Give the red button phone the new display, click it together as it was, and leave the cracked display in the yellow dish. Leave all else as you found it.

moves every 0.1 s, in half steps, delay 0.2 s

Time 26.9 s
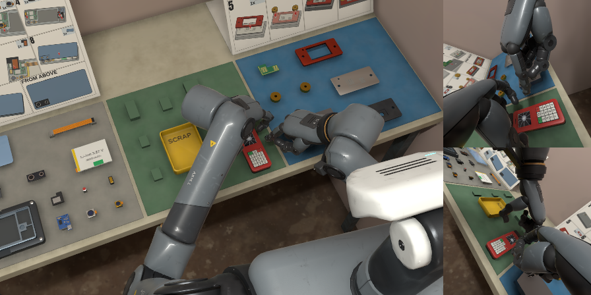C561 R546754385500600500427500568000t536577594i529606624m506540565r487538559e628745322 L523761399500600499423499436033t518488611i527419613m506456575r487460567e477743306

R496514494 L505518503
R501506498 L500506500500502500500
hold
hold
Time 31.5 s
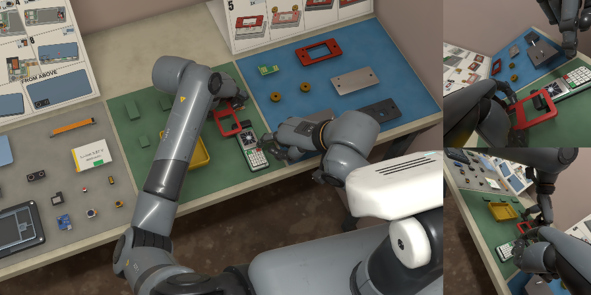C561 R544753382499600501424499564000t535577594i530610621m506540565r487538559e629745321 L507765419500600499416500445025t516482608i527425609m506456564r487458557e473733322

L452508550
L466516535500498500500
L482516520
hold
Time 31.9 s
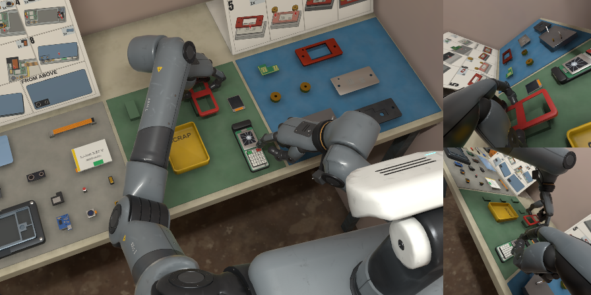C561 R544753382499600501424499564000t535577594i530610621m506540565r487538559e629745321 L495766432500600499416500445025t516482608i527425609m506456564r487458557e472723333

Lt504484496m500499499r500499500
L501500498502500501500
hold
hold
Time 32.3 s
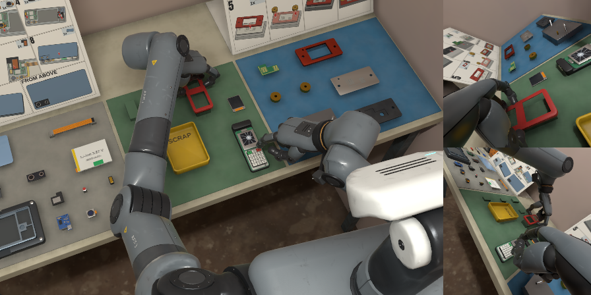C561 R544753382499600501424499564000t535577594i530610621m506540565r487538559e629745321 L492768434500600499417500445026t517482608i527425609m506456564r486458557e473721336

hold
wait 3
L500508500500502500500
L497516501500504500500
L499518502
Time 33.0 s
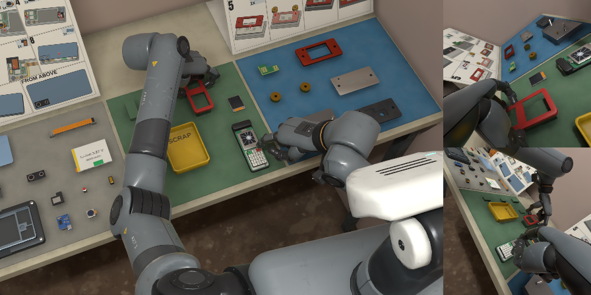C561 R544753382499600501424499564000t535577594i530610621m506540565r487538559e629745321 L492768434500600500417500445026t517482608i527425609m506455563r486457557e472721335

L500516500
L498514499
L496508498
hold
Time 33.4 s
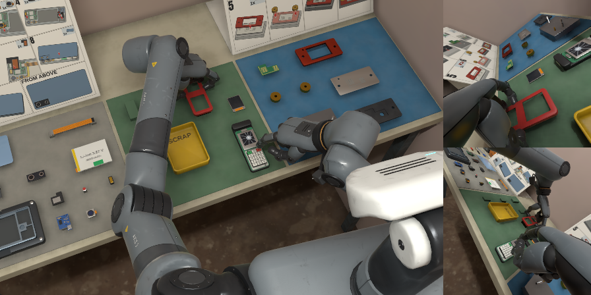C561 R544753382499600501424499564000t535577594i530610621m506540565r487538559e629745321 L492771434500600500416500446026t517482608i527425609m506455563r486457557e473721336

L496500498t503488497i499512496
L498500499t501496499i500504499
Lt500501500i500500501
Lt500502500i500499500
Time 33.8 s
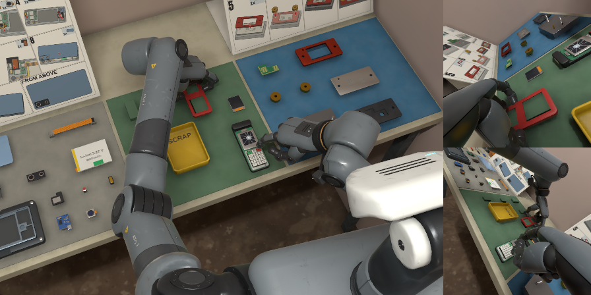C561 R544753382499600501424499564000t535577594i530610621m506540565r487538559e629745321 L491772434500600500416500446026t517482608i527425609m506455563r486457557e473721336

Lt500502500
Lt500503501i500499500
Lt500505504i500497504m500501502r500501501
Lt500504504i500496505m500501506r500501505
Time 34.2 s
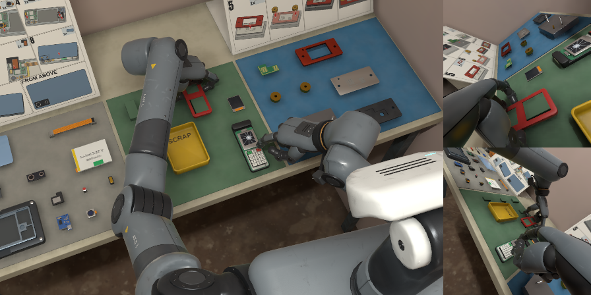C561 R544753382499600501424499564000t535577594i530610621m506540565r487538559e629745321 L491772434500600500416500446029t517484608i527422609m506455563r486457557e473721336

Lr500503507
Li500500501m500500506r500502507
Lm500500506r500501505
Lm500500505
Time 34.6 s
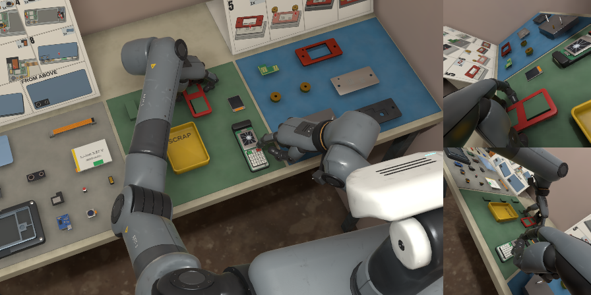C561 R544753382499600501424499564000t535577594i530610621m506540565r487538559e629745321 L491772434500600500416500446035t517489612i527419613m506456568r487459561e473721336

Li500499500
hold
hold
L500482500i500499500
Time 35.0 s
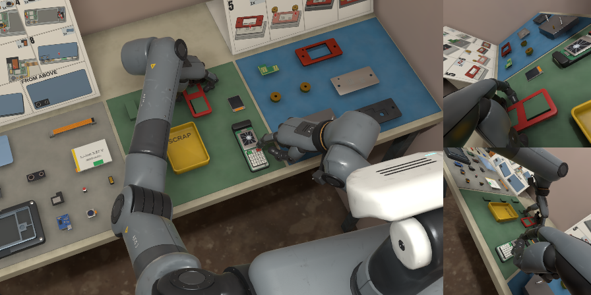C561 R544753382499600501424499564000t535577594i530610621m506540565r487538559e629745321 L491772434500600500416500446035t517489612i527419613m506456574r487460566e473721336

L504464495t500497496i500502496
L522458477t500495496i500505496
L541466455500502500500t500495497i500505497
L560482438t500498500i500502500
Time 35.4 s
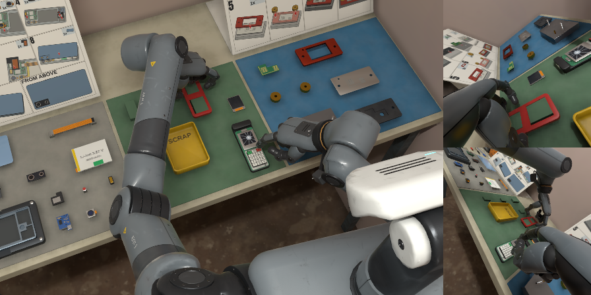C561 R544753382499600501424499564000t535577594i530610621m506540565r487538559e629745321 L492767433500600500416500446032t517487610i527420611m506456574r487460566e472721335

L572494428t500493499i499507498m500500498r500500498
L578500424t500499499i500501499m500500501r500500501
R500502500 L575500425498502499500m500500501r500500501
R500514500 L572502428t500502500e521538450
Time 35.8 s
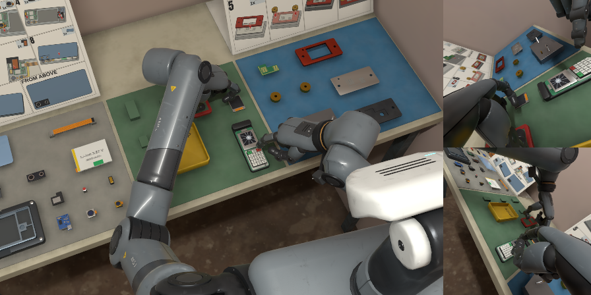C561 R544753382499600501424499564000t535577594i530610621m506540565r487538559e629745321 L506764419500600500415500447023t517481608i526427609m506456573r487460565e472731325

R500528500 L567504432e524534454
R500532500 L553506448500502500500
R500528500 L537510464
R498518499 L519508483
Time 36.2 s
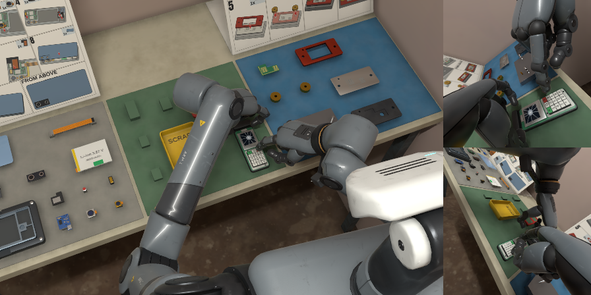C561 R544757382499600501424499564000t535577594i530610621m506540565r487538559e629745320 L521764404500600500415500448025t517482608i527425608m506456575r487460567e476739313

hold
R500500500 L500500500
hold
R500502500 L500502500
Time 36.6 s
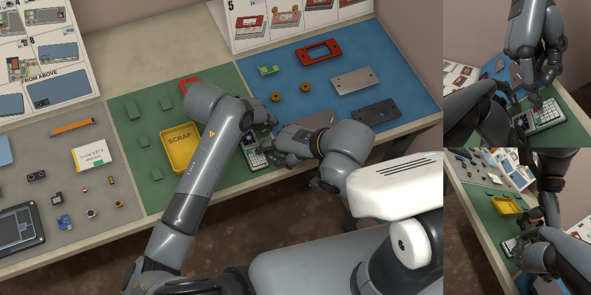C561 R544760382499600501424499564000t535577594i530610621m506540565r487538559e630745318 L525765401500600500415500448025t517482608i527425608m506456575r487460567e477741310

R497516501500504500500 L499512502500504500500
R496530500502506501500 L498522504500506500500
R497532501 L498522504
R500526500 L499518502t500497500i500502501
R501518498 L500512500t500495500i500504500
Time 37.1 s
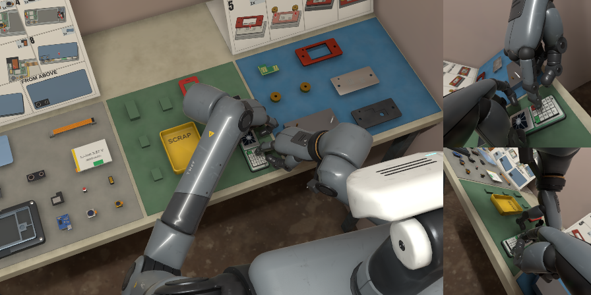C561 R543764382499600501425499566000t535577594i530610621m506540565r487538559e630745316 L525768401500600500413500450026t517482608i527425608m506456575r487460567e477741310

R501518498 L500506500i500505500
L500504500t500497500i500505500
Ri500498501 Lt500502500i499505500
Ri500497501 Li500501500
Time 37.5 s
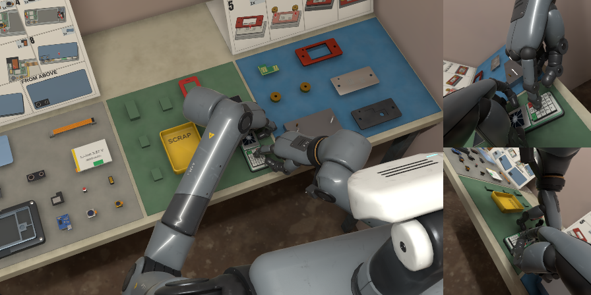C561 R543767382497600503425496567000t535577594i530612620m506540565r487538559e631745314 L525770401500600500413500450021t517479608i526428609m506456575r487460567e477741309

L499502502498500499500t501499499i500502499m500500499r500500499
R500514500 Lt501495499i500504498m500500497r500500497
Ri500497501 Lt501496499i500503499
Ri500496501 L497500501t500495499i499505498m500500497r500500497
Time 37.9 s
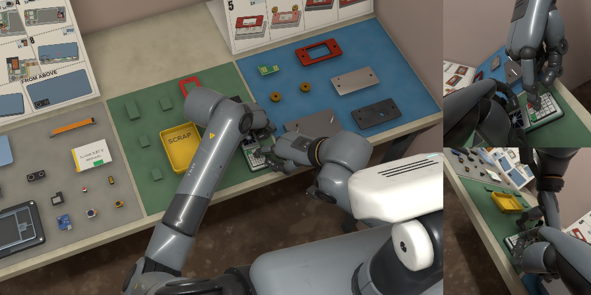C561 R543767382496600503425495566000t535577594i530611620m506540565r487538559e631745313 L525771401500600500413500450021t517480608i526431609m506456575r487460566e477742309

L499498502i499506498m500500497r500500497
R500514500494500493500i500496502 L499494502t500494499i499507498m500500497r500500497
L499490502i499508497m500500497r500500497
Ri500495502 L497488501
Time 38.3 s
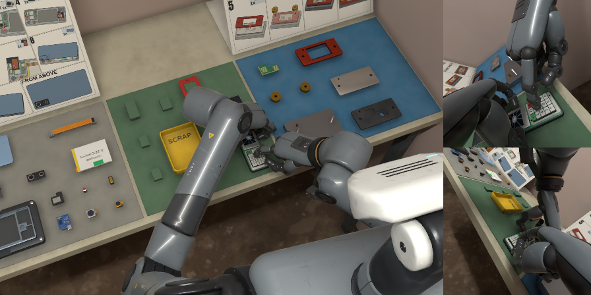C561 R543767382496600503425495566000t535577594i530611619m506540565r487538559e631745313 L525771401500600500413500450020t517479608i526430609m506456571r487460562e477742309

L496490503m500500497r500499497
R500514500 L498494504
Ri499495502 Lt501493497m500500497
Lr500499499
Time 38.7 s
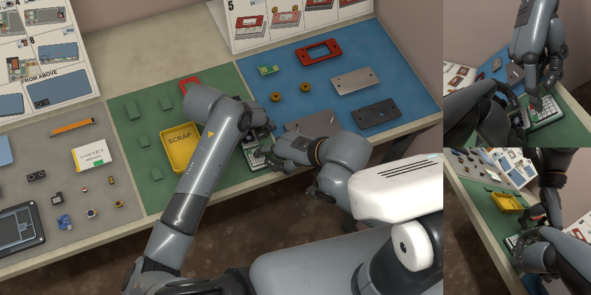C561 R543767382496600503426495567000t535577594i530611620m506540565r487538559e631745314 L525768401500600500413500450020t516479609i526431609m506456567r487459559e477741310

hold
Ri499494503
hold
hold
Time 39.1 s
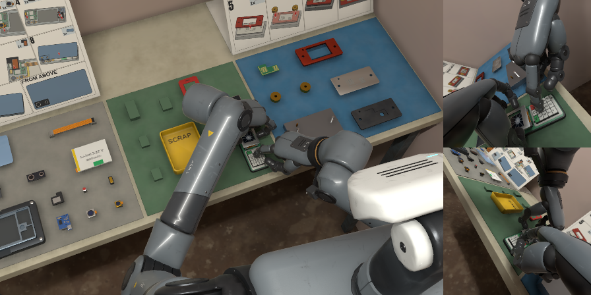C561 R543767382496600503426495567000t535577594i530611621m506540565r487538559e631745314 L525768401500600500413500450020t517479608i526430609m506456564r487458557e477741310

Ri499495502 L498502504
Ri500496502
hold
Ri500497501
Ri500495501
R500506500 L499500502
R501488498 L499496502
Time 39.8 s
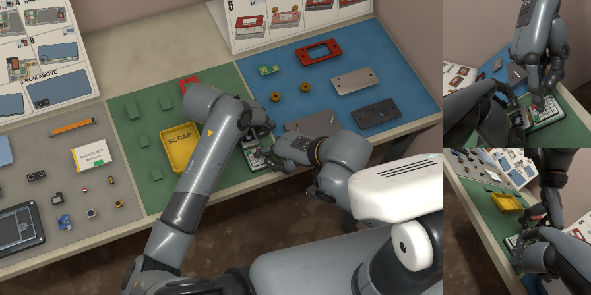C561 R543767382496600503426495567000t535577594i530611621m506540565r487538559e631745314 L525768401500600500413500450020t517479608i526430609m506456564r487458557e477741310

R504462500i499494502 L499494502
R510436502i500497501 L500494500
R522438504i500503499 L494492488
R539460507i500504498 L482492472
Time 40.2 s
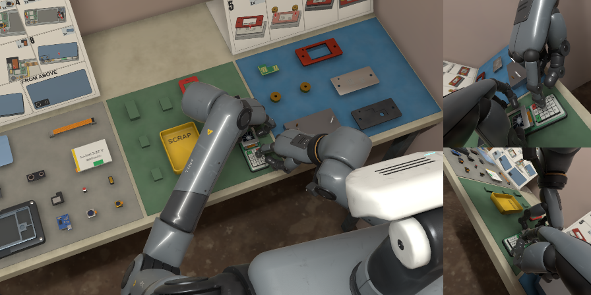C561 R544763382498600501425498567000t535577594i529606622m506540565r487538559e630745316 L524767402500600500413500450020t517479608i526430609m506456564r487458557e477741311

R542480509i500504499 L472496456500498500500
R534492507 L464500441
R521498503 L458502434500498500500
R508500502 L457506433500498500500
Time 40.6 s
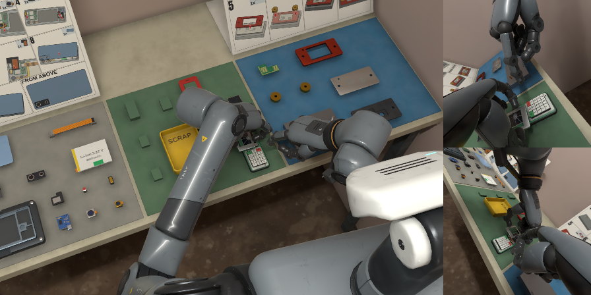C561 R551753384499600501425498566000t535577594i529609621m506540565r487538559e633744318 L521766396500600500414500450020t517479608i526430609m506456564r487458557e474742305

L463512443e491508436
L476522462497498501500e497506454
L488526479497498501500
L494526493
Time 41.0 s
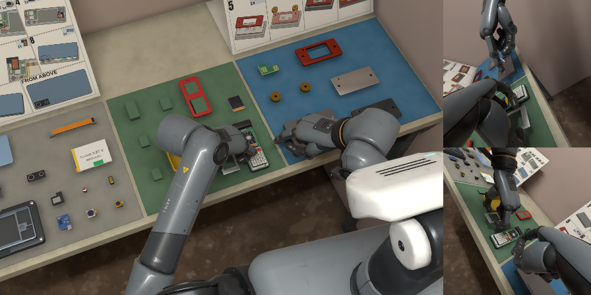C561 R553753384499600501425499566000t535577594i530610621m506540565r487538559e635743317 L512767383501600501414501448020t517479608i526430609m506456564r487458557e470744290

L498520499
L500514500
Lt501497499i500504499
Lt500500501i500501500
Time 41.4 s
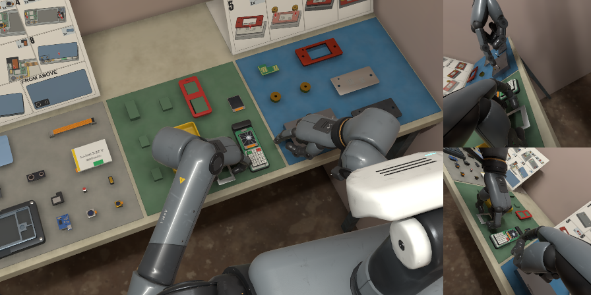C561 R553753384499600501425499566000t535577594i530610621m506540565r487538559e634743317 L511772380500600500415500448020t517479608i526430609m506456564r487458557e470745286

L500500500t500501500i500499500
Lt500502500i500498500
L500500500t500503500i500497500
Lt500503500i500495500m500501504r500501503
Lm500500506r500501505
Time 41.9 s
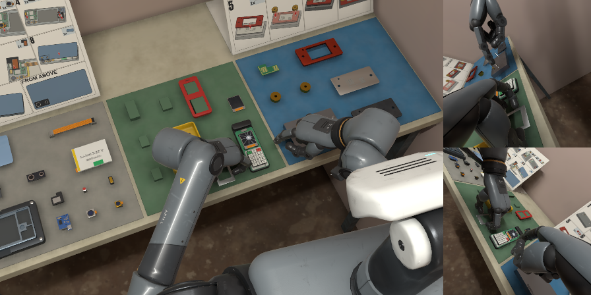C561 R553753384499600501425499567000t535577594i530610621m506540565r487538559e634743317 L511773380500600500415500448021t517480608i526430609m506456564r487458557e470745286

Lm500501507r500501505
Lt501500499m500500506r500501506
L501498498
Lm500499503r500500503
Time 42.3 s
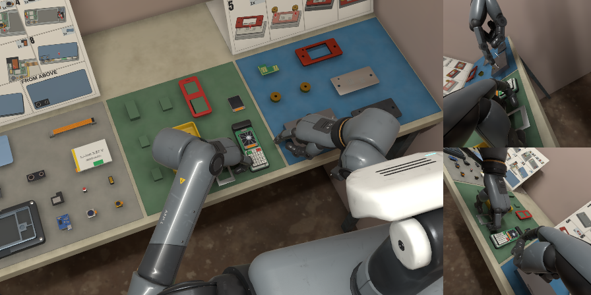C561 R553753384499600501425499567000t535577594i530610621m506540565r487538559e634743317 L511773380500600500415500448026t516483608i527425609m506457570r487459562e470745286

hold
Lr500500501
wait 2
L500498500
L500494500
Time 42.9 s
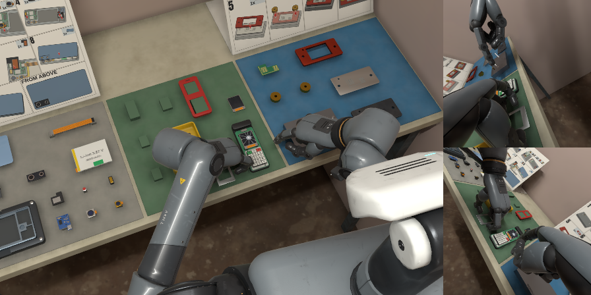C561 R553753384499600501425499567000t535577594i530610621m506540565r487538559e634743317 L511773380500600500415500448026t517483607i527425609m506456575r487460567e470745286

L500486500
L501476503t500497500i500503499
L510466516t500498500i500502499
L520462532500502500500t500496500i500504499m500500497r500500498
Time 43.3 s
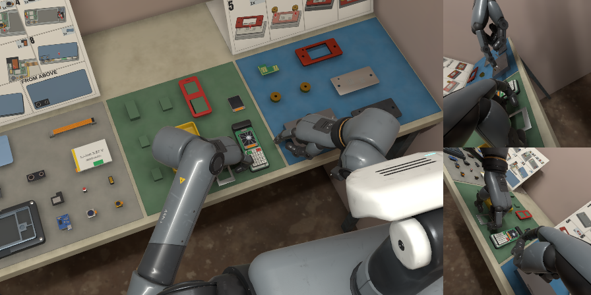C561 R553753384499600501425499566000t535577594i530610621m506540565r487538559e634743317 L511770380500600500415500448026t517483607i527425609m506456575r487460567e470745286

L531474550t500501500i500500501m500501500r500500501
L541488564500502500500t500499500i500502500m500501500r500500499
L543496567i500500501m500500501r500500501
L541500564501502498500i500502500
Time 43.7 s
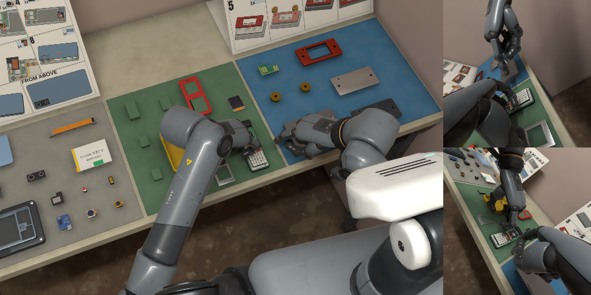C561 R553753384499600501425499566000t535577594i530610621m506540565r487538559e634743317 L516764388500600499414500449022t517480607i526428609m506457574r487460566e471744296

L531506548i500499500
L520510532502502501500
L510508516i500499500
hold
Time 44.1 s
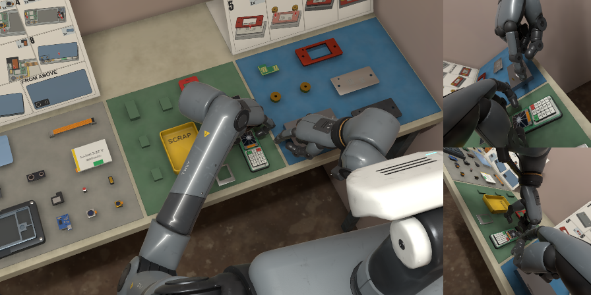C561 R553753384499600501425499567000t535577594i530610621m506540565r487538559e635743317 L524765400500600499413500450021t518479607i526428609m506456574r487460567e475741309

hold
L501500498
L500502500
L500512500e507504494
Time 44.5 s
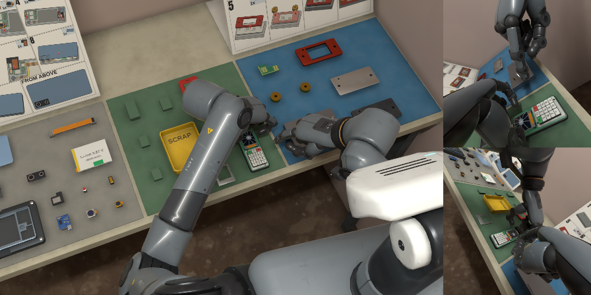C561 R553753384499600501425499567000t535577594i530610621m506540565r487538559e635743317 L524765402500600500413500450021t518479607i526428609m506456574r487460567e476740311

L500522500
L500522500
L500516500t500497500i500503500
L500512500t500495500i500505500
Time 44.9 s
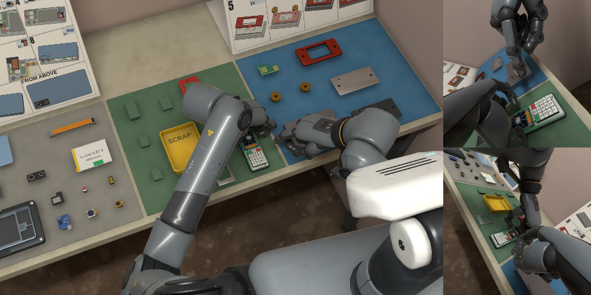C561 R553753384499600501425499566000t535577594i530610621m506540565r487538559e634743317 L524769401500600500413500450021t518479607i526428609m506456574r487460567e477741310

Li500505500
L501502498i500505500
Li500505500
Lt500502500i500501500
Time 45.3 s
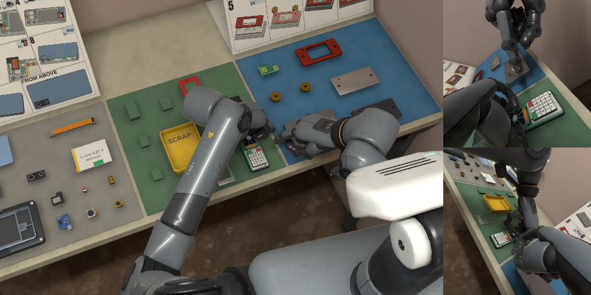C561 R553753384499600501425499567000t535577594i530610621m506540565r487538559e634743317 L524771401500600500413500450014t518475608i526433609m506456574r487460567e477741310

Lt500499499i500503498m500500499r500500499
Lt501496498i500504497m500500497r500500497
Li500505498
Lt500494498i499507497m500500497r500500497
L500496500m500500497r500500497
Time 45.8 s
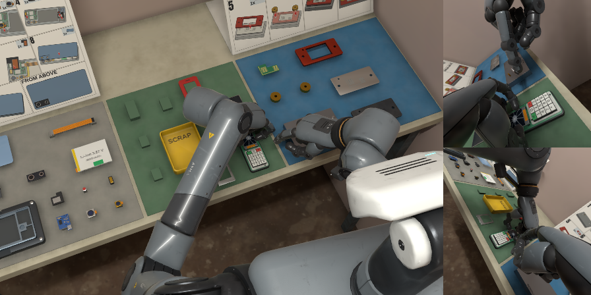C561 R553753384499600501425499567000t535577594i530610621m506540565r487538559e635743317 L525771401500600500413500450014t517476607i526433609m506456572r487460565e477741309

L500492500m500500497r500500497
L500482500t501495498m500500497r500500497
L497476501
L489476499501490498500m500500497r500499497
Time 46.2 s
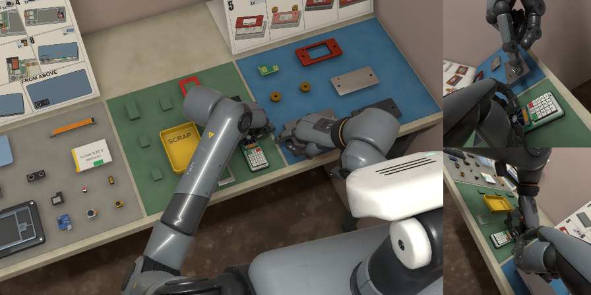C561 R553753384499600501425499567000t535577594i530610621m506540565r487538559e634743317 L525770401500600500413500450014t517475608i526433609m506456569r487460561e477741310

L479478497501480498500
L466484493500474500500m500500497r500499498
L455490492500468500500
L450494494500466500500
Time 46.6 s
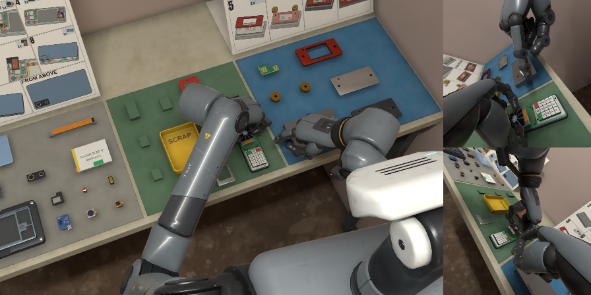C561 R553753384499600501425499567000t535577594i530610621m506540565r487538559e635743317 L521765401501600500418501442014t517475608i526433609m506456566r487459558e476742308

L448498493500466500500m500499499r500499499
L448500493500466500500
L451500492499466502500
L450500494499466502500
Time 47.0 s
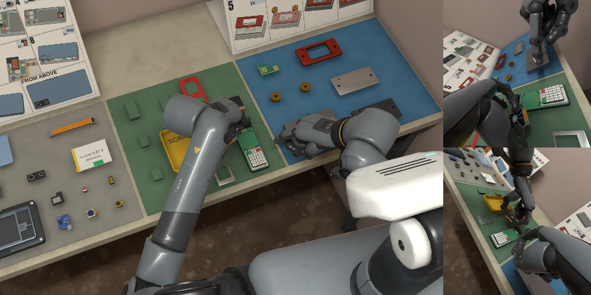C561 R553753384499600501425499566000t535577594i530610621m506540565r487538559e634743317 L510764399501600501436501423014t517475608i526433609m506456564r487458557e475744301

L450500494500466500500e510510474
L449502491500466500500
L449502491500466500500
L452502493500468500500
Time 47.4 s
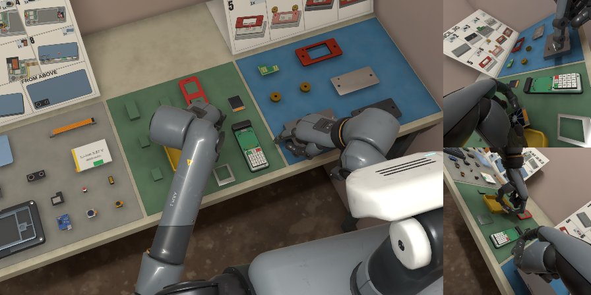C561 R553753384499600501425499566000t535577594i530610621m506540565r487538559e634743317 L499764398501600500458501409015t517475608i526433609m506455563r486458556e476746295

L456504495500470500500
L466508497499476502500
L479510497499482502500
L490506498
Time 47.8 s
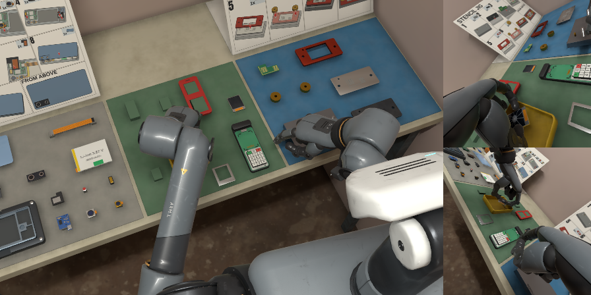C561 R553753384499600501425499566000t535577594i530610621m506540565r487538559e634743317 L489765396501600500480500402015t517475608i526433609m506455563r486458556e478747290

L498502499500498500500
hold
hold
L502516501
L504530502
